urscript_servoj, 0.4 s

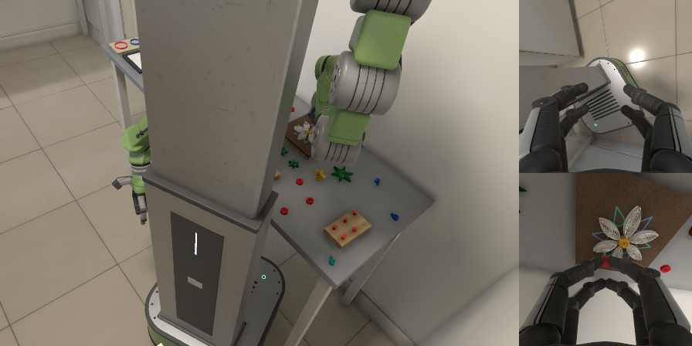R joints -18 -21 20 95 143 92 91, 431 -124 854, 33 -6 -94, 16 99 -1, 4, tips 18 -10 146, 18 10 146, -18 6 144, -18 -6 144. L joints 100 -9 1 46 135 62 -45, -29 273 600, -33 -26 -91, 54 74 -41, 50, tips 18 33 147, 18 -33 147, -18 -33 147, -18 33 147. Torso joints 843. Base. Camera -598 -244 1630, 66 20 -73, 42 -90 13
servoj([-0.3213, -0.3642, 0.3535, 1.6579, 2.4959, 1.6027, 1.5921]) # right
rq_move(246) # right
set_thumb([0.018, -0.010, 0.146]) # right
set_index([0.018, 0.010, 0.146]) # right
set_middle([-0.018, 0.006, 0.144]) # right
set_ring([-0.018, -0.006, 0.144]) # right
servoj([1.7523, -0.1598, 0.0104, 0.8076, 2.3624, 1.0858, -0.7849]) # left
rq_move(154) # left
set_thumb([0.018, 0.033, 0.147]) # left
set_index([0.018, -0.033, 0.147]) # left
set_middle([-0.018, -0.033, 0.147]) # left
set_ring([-0.018, 0.033, 0.147]) # left
set_torso([0.843])
set_base([0.000, 0.000, 0.0000])

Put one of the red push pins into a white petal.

servoj([-0.3207, -0.3601, 0.3429, 1.6475, 2.5055, 1.5802, 1.6026]) # right
rq_move(255) # right
set_thumb([0.018, -0.003, 0.143]) # right
set_index([0.018, 0.000, 0.141]) # right
set_middle([-0.018, -0.001, 0.141]) # right
set_ring([-0.018, 0.001, 0.141]) # right
rq_move(153) # left
set_base([0.000, 0.000, -0.0001])
